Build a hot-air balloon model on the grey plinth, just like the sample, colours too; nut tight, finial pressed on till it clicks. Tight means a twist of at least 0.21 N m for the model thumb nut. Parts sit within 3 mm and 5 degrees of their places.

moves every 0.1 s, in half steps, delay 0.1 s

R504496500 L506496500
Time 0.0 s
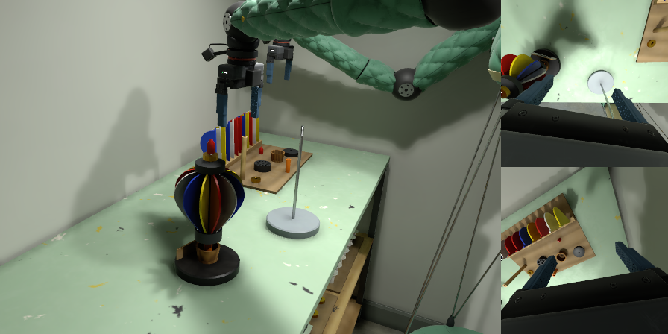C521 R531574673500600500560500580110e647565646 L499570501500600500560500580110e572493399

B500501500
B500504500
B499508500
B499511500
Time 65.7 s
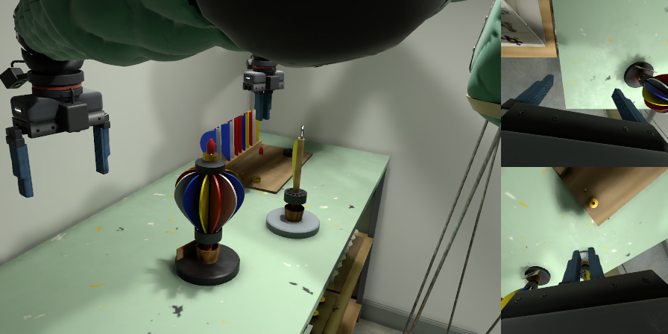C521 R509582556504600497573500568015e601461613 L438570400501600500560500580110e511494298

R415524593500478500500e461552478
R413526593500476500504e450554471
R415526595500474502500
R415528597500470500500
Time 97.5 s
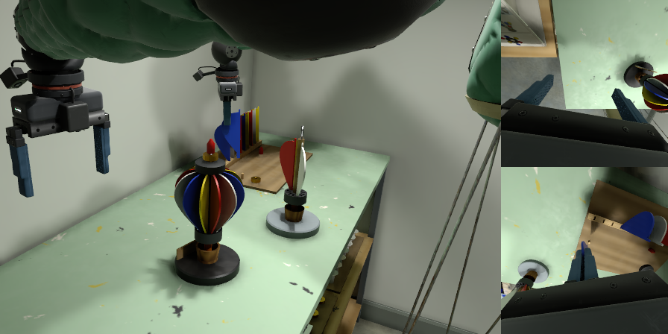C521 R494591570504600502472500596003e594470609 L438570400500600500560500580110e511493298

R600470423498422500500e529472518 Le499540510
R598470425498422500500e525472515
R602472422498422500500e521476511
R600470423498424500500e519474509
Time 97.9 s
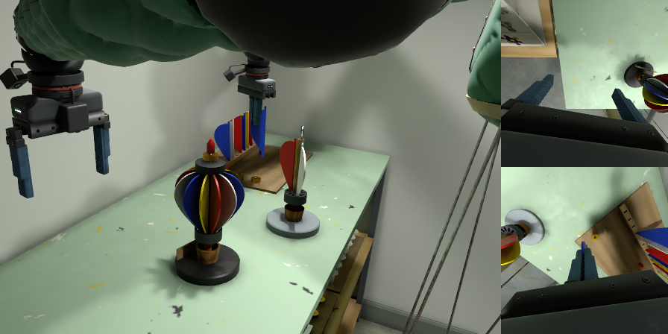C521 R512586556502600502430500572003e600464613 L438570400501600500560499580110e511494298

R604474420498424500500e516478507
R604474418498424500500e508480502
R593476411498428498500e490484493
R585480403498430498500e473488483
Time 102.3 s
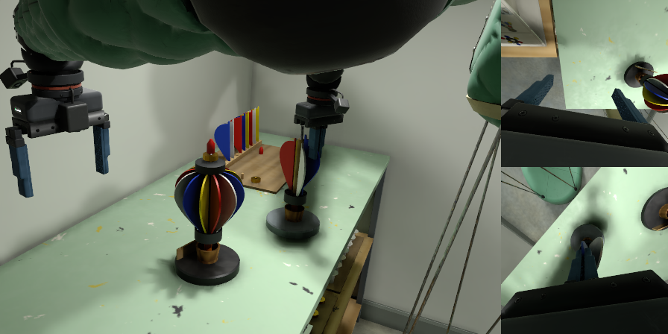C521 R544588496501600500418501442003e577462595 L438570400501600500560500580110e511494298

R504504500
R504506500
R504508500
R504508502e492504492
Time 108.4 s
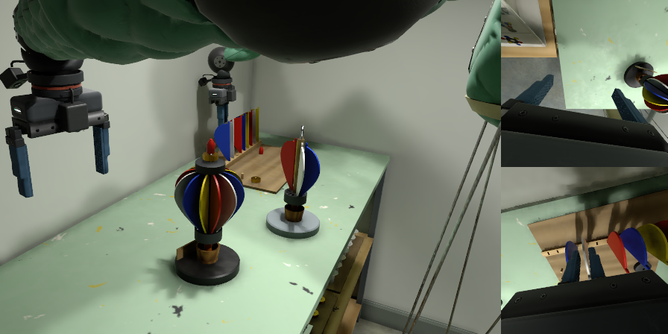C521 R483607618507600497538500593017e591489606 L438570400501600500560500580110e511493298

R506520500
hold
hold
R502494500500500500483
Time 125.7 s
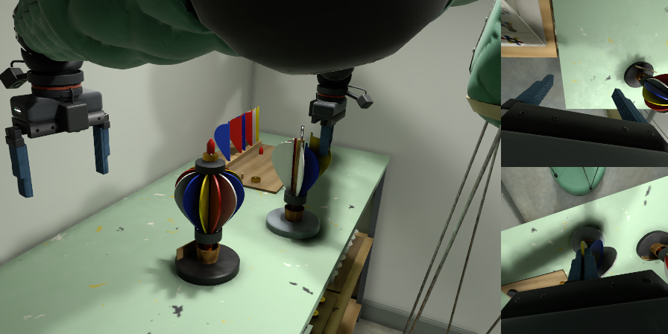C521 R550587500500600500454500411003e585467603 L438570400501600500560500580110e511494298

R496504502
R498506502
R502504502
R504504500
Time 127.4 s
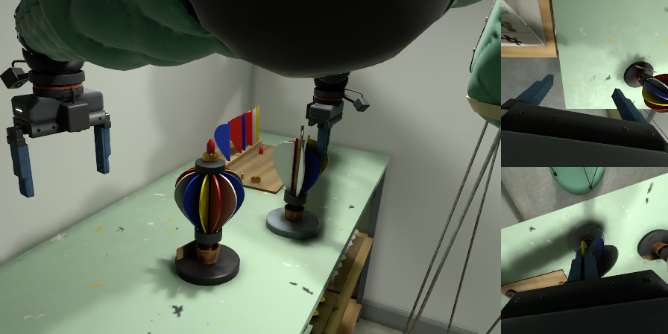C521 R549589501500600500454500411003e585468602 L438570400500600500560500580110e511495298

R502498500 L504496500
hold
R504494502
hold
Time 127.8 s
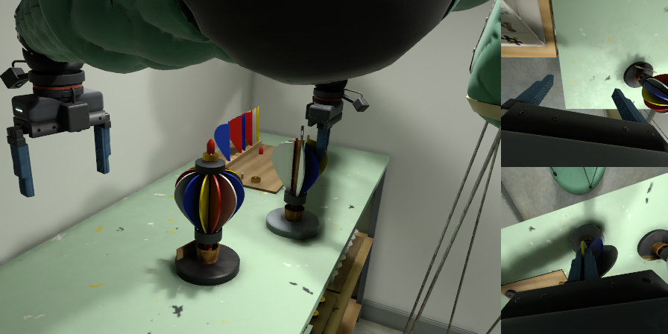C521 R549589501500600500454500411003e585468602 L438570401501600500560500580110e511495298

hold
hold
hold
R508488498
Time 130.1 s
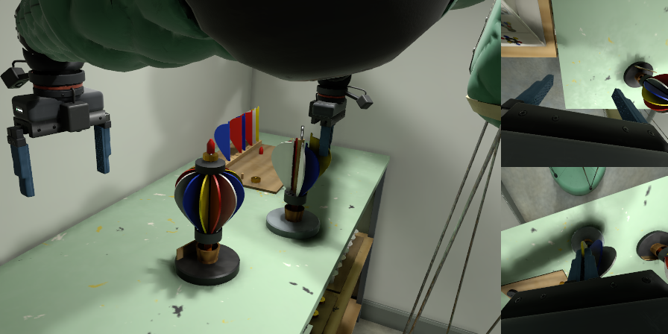C521 R550587500500600500454500411003e585468603 L438570401501600500560500580110e511495298

R496504504
R500506502
R502506502
R504504500
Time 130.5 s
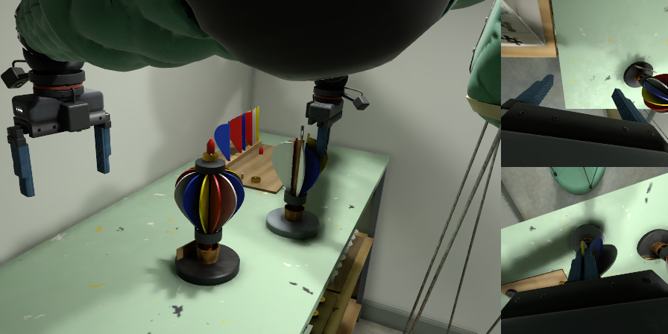C521 R549588501500600500454500411003e585468603 L438570401500600500560500580110e511495298

R504502500
R504506500
R502508502
R504508502
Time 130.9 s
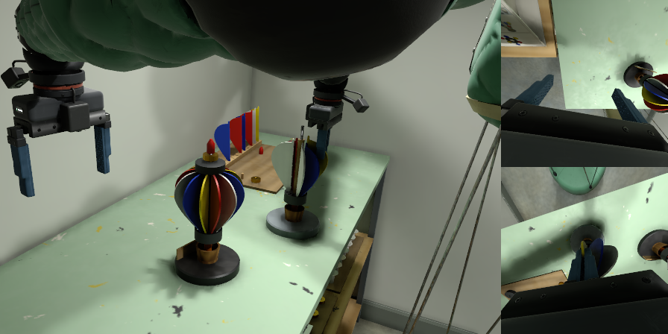C521 R549590501500600500454500411003e585470602 L438570401500600500560500580110e511495298

R504508500
R504510500
R504510500
hold
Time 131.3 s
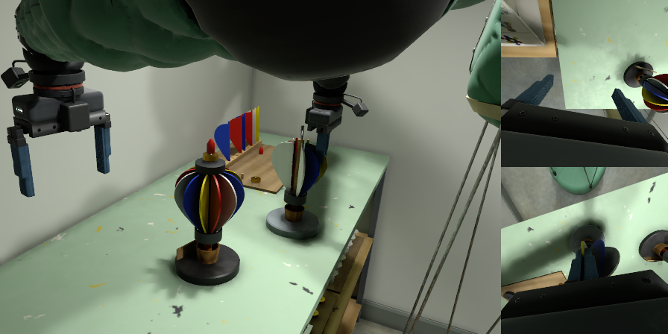C521 R549592501500600500454500411003e585472602 L438570401500600500560500580110e511495298

hold
hold
R502498500500500500515
R502498500500500500509
hold
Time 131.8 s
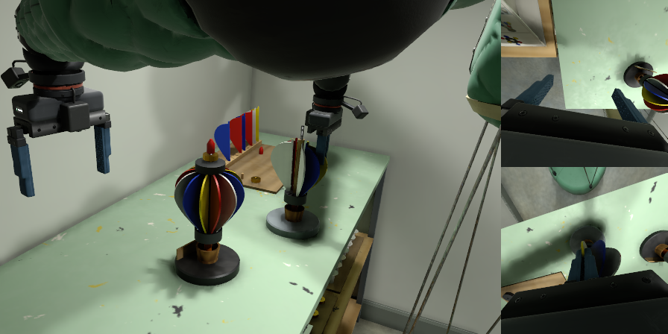C521 R549593501500600500454500411003e585472602 L438570401500600500560500580110e511495298

hold
hold
hold
R504488502
R504470502
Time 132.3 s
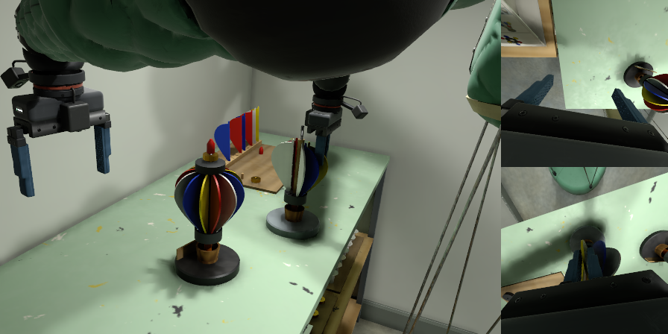C521 R549593501500600500454500411012e585472602 L438570401500600500560500580110e511495298

R502454500
R504448500e498460496
R502444508
R503442524500504500500
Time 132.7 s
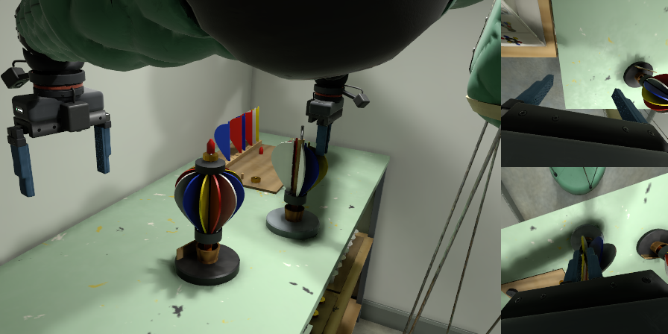C521 R549584501500600500454500411012e586463603 L438570401500600500560500580110e511495298

R495444552500516500500
R483448585502532502500
R468462606502550502500
R454478615500566502500e568490540
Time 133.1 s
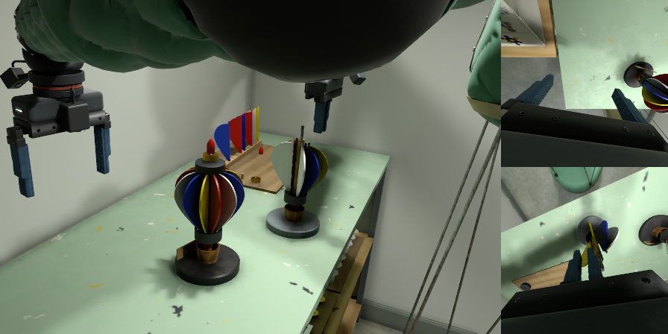C521 R546573514499600501440500420012e600455612 L438570401500600500560500580110e511495298

R442492611500578500504e548502527
R434504608502584500500e531518518
R428512606504588500500e519526513
R429520604504590500500e504528506
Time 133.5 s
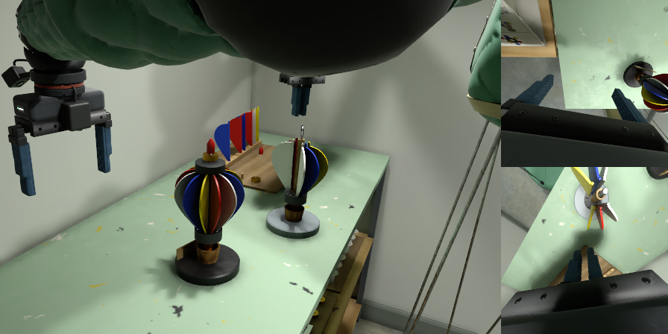C521 R535572534500600501410500457016e608456617 L438570401500600500560500580110e511495298

R427520604504594502500e498528502
R427524602502594502500e488532497
R427528602502594502500e477540491
R425524602504594500500e471534488
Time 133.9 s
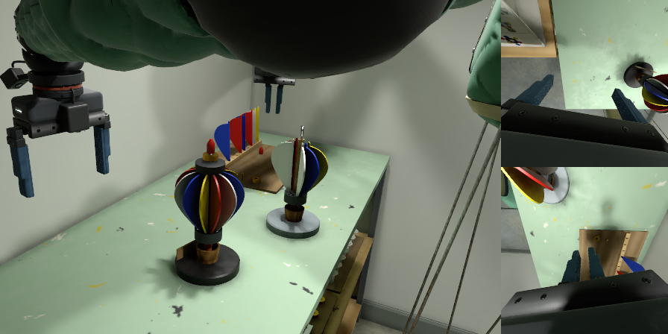C521 R519577556502600503402501522016e610461618 L438571401501600500560499580110e511495298

R429528602504592500500e465542484
R429530602502594500500e463546482
R429524600502592500500e455542476
R431528598502590500500e452546473
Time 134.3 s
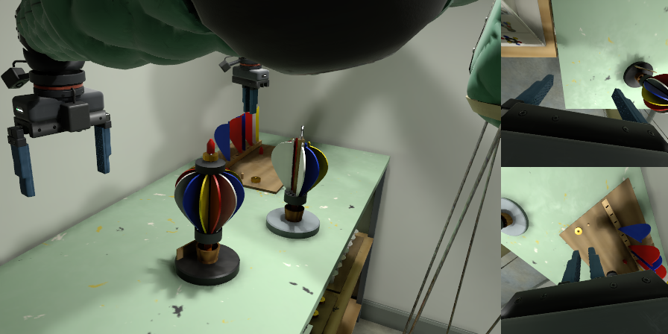C521 R503583577504600502438501579016e606468616 L438570401500600500560500580110e511494298

R431526602502592500504e448552469
R431526602502592500500e440554461
R439526593502584500500
R448524579502572500497
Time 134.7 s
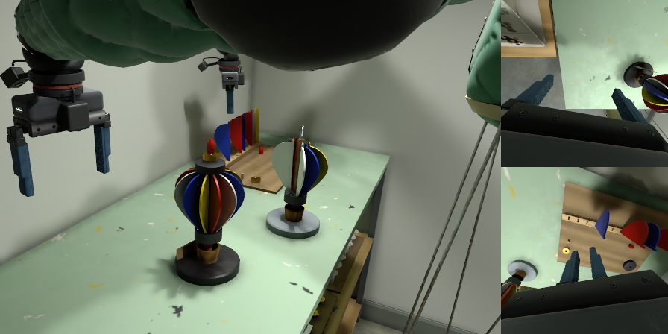C521 R488589598507600499500501600020e598476612 L438570401500600500560500580110e511494298

R465526560502552500500
R486536529502526500500
R498532506
R502516498500500502500
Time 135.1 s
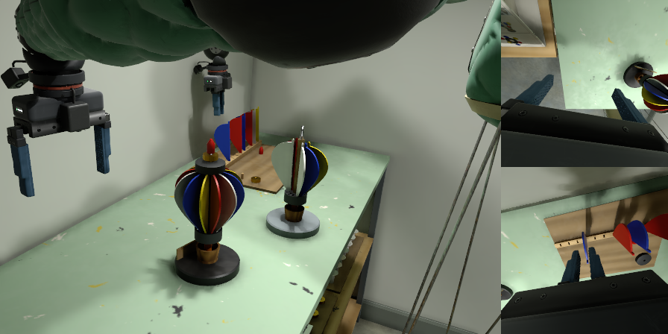C521 R480596611507600497538500592017e592485606 L438570401501600500560500580110e511494298

hold
hold
hold
hold
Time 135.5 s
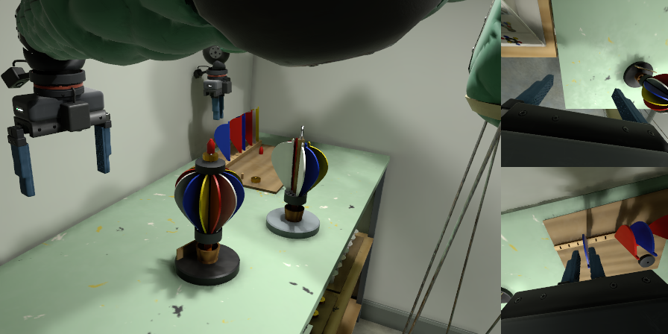C521 R480598611507600497538500592017e591486606 L438570401500600500560500580110e511494298

hold
R506514500e475518479
R508530500
R508540498
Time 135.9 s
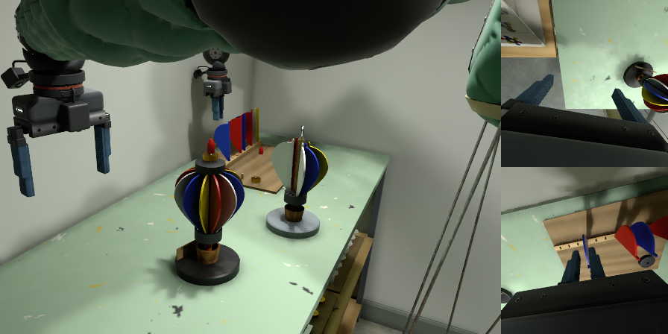C521 R480600611507600497538500592017e591486606 L438570401501600500560500580110e511494298

R506540498
R506538500
R506532500
R506518500
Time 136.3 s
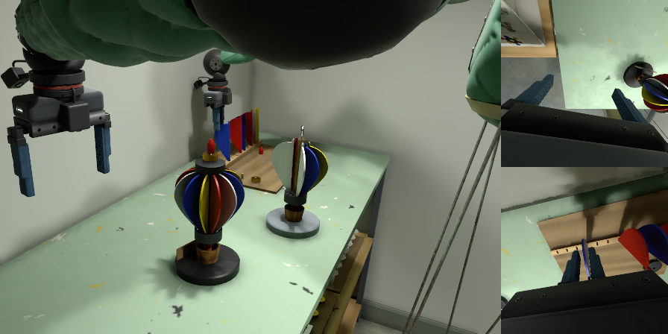C521 R480608611507600497538500592017e590492604 L438570401501600500560500580110e511494298

R504504500
hold
R504496500500500500483
hold
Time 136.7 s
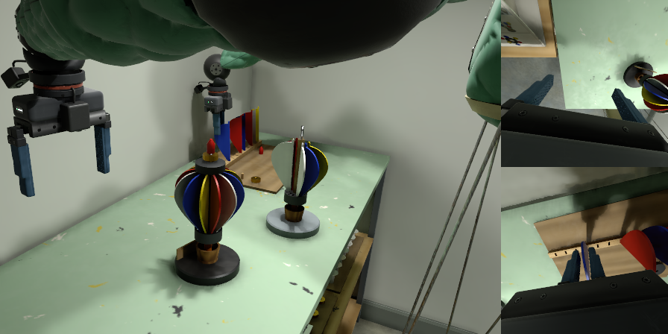C521 R481611610507600497538500592017e589494603 L438570401501600500560500580110e511494298

hold
R502498500
hold
hold
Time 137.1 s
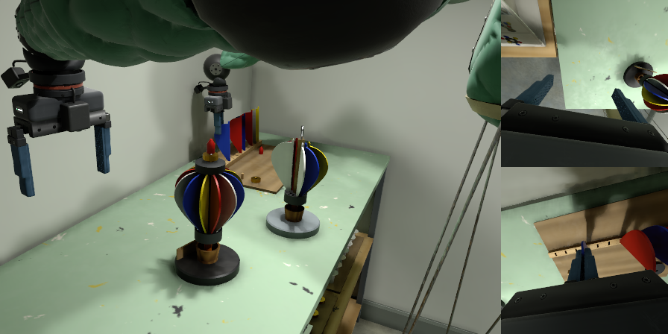C521 R481611610507600497538500592003e589494603 L438570401501600500560500580110e511494298

R502484500
R502472500
R500456502e488488493
R502452498e484482493
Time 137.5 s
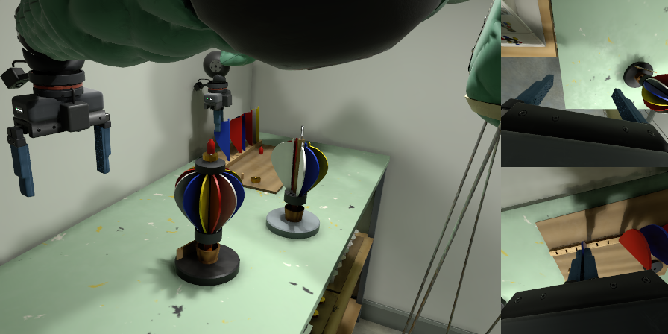C521 R481608611507600497538500592003e590493604 L438570401501600500560500580110e511494298

R503446490
R511450473500498500500
R519458441500496500500
R529470410500494500500e498478502
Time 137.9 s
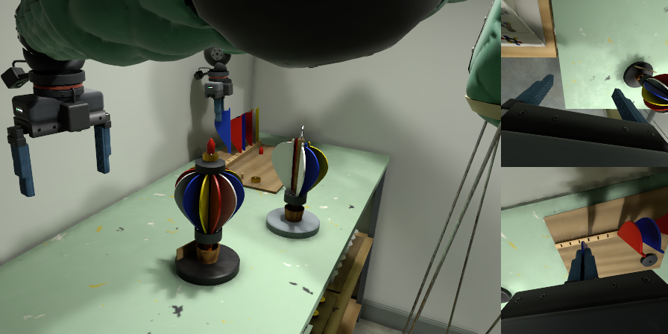C521 R481598607506600497537500593003e592485606 L438570401501600500560500580110e511494298

R532472388500494502500e496472500
R536470378500492502500e490474497
R536470378500494500500e488480493
R535472376500494500500e479482487
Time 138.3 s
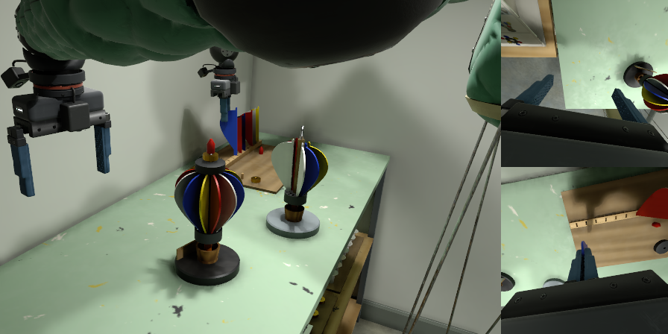C521 R488593584505600499533500595003e594477609 L438570401501600500560500580110e511494298

R533470374498494500500e475478483
R531468376498494500500e467482478
R527466372e465486476
R525468374500496500500e458490470 Le499536510
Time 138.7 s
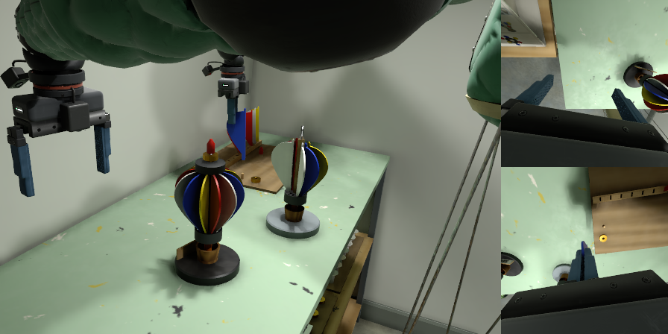C521 R494587558505600499529500596003e592470608 L438570401501600500560500580110e511494298

R523468377e456488466
R523468375500496500500e450490461
R529470376498490500500e450492459
R539474378498484502500e456490462
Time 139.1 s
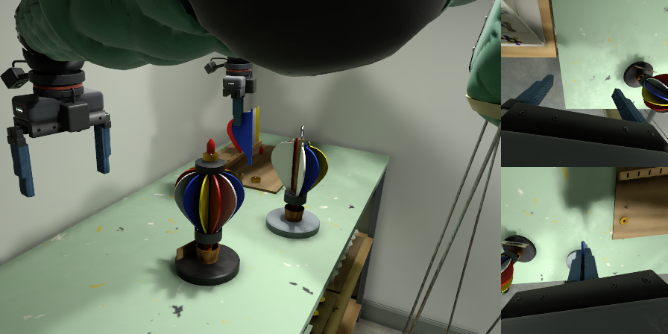C521 R499580528505600499525500597003e583464600 L438570401500600500560500580110e511494298

R556484387500472504500e462494466
R565490402500464506500e468496470
R566506428500464504500
R558516459500470504500
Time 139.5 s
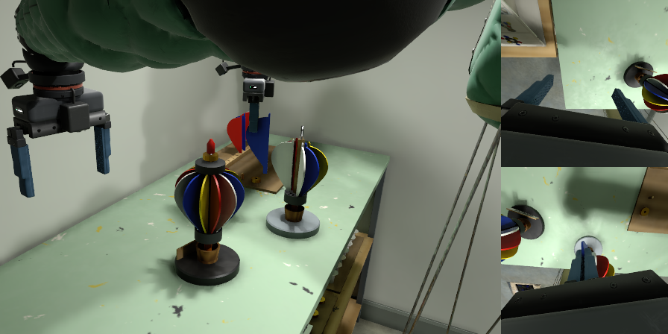C521 R509579509502600500506500600003e578461596 L438570401501600500560500580110e511495298

R545528486498482502500
R536538498
R524530503
R510512499
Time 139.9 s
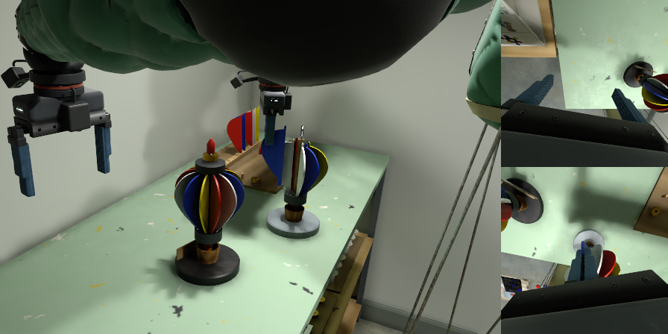C521 R518586506501600500495501600003e578466597 L438570401500600500560500580110e511495298

R504500498
hold
hold
hold
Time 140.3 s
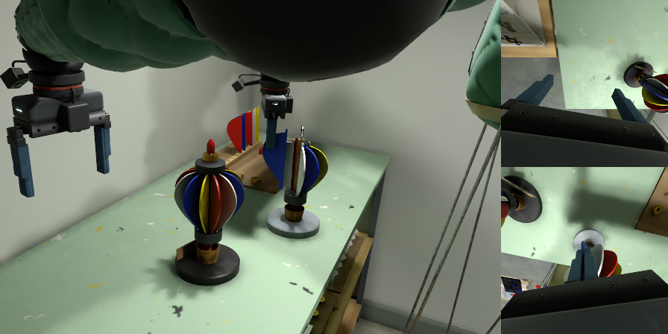C521 R518586506501600500495500600003e578466597 L438570401501600500560500580110e511495298

hold
hold
R502498502
hold
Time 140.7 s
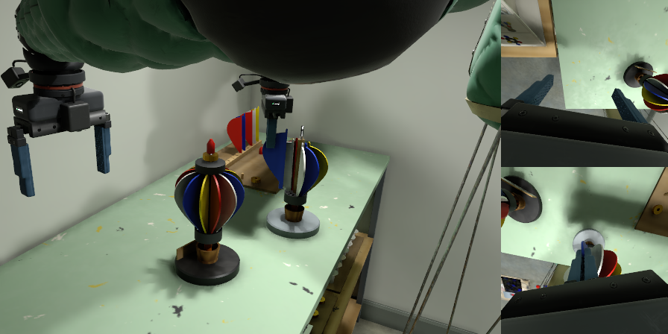C521 R518586506501600500495500600003e578466597 L438570401500600500560500580110e511495298

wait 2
R506498500
R510498499
R514500501e494502494
R514500501
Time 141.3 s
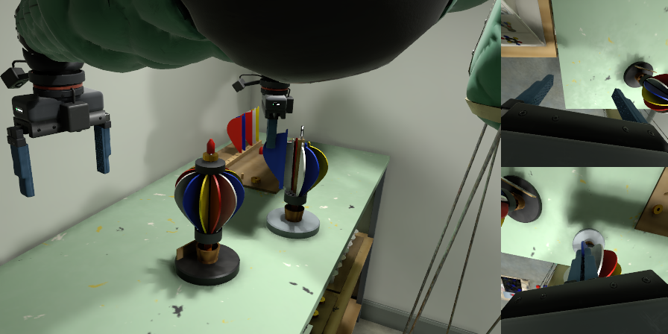C521 R519586506501600500495500600003e579466597 L438570401501600500560500580110e511495298

R514500501
R516502501
R514500501
R514500501
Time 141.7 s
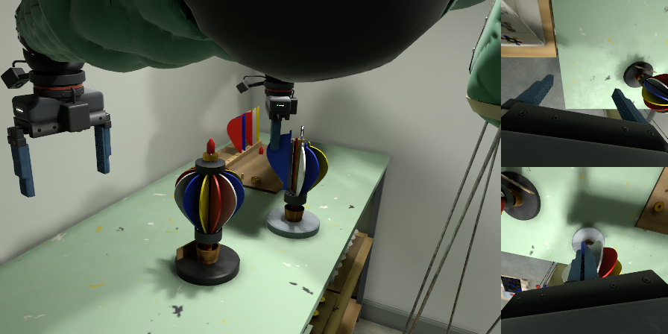C521 R521587506501600500495500600003e579466598 L438570401501600500560500580110e511495298

R514502501
R512502501
R508504502
R506504500
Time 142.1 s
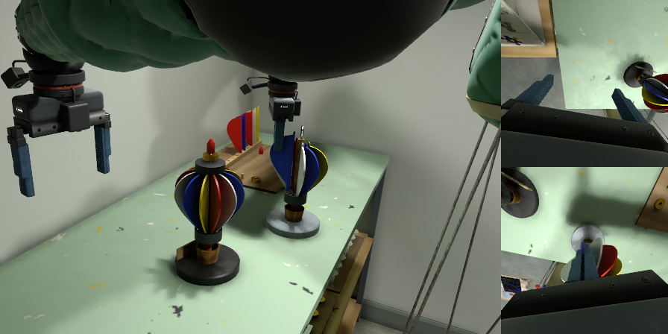C521 R523588506501600500495500600003e580466598 L438570401500600500560500580110e511495298

R504504500
R504504500
R502504500
R502506500
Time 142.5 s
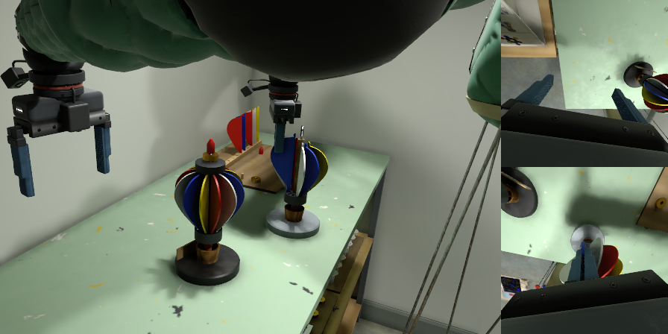C521 R523589506501600500495500600003e580467598 L438570401501600500560500580110e511495298

R504508500
R504508500
R504508500
R502508500
